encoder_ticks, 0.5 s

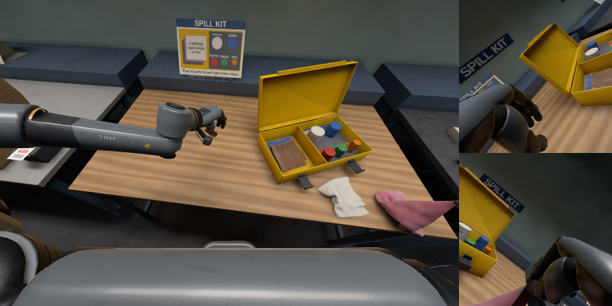R joints -32 28 66 95 109 -60 -65, 262 -705 189, 66 -8 -74, 74 -8 67, 0, tips 15 39 124, 23 46 123, 6 46 124, -14 43 56. L joints 82 73 -102 133 15 -40 88, 524 45 236, 23 -13 -96, -82 51 -26, 23, tips 17 -27 124, 25 -67 125, 6 -66 124, -13 -40 67. Torso joints 712. Base. Head 0 55. Camera 122 0 655, 57 0 -82, 0 -100 0
1682,2369,2803,3125,3287,1370,1308,0,15,39,124,23,46,123,6,46,124,-14,43,56,2983,2884,890,3556,2222,1596,3046,23,17,-27,124,25,-67,125,6,-66,124,-13,-40,67,712,0,0,2048,2049,2675

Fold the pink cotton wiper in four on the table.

1791,2322,2881,3137,3159,1266,1342,0,19,58,117,23,40,121,6,40,120,-13,42,57,2982,2884,890,3556,2222,1596,3046,23,17,-27,124,26,-67,124,6,-67,124,-13,-40,66,712,0,0,2048,2049,2674
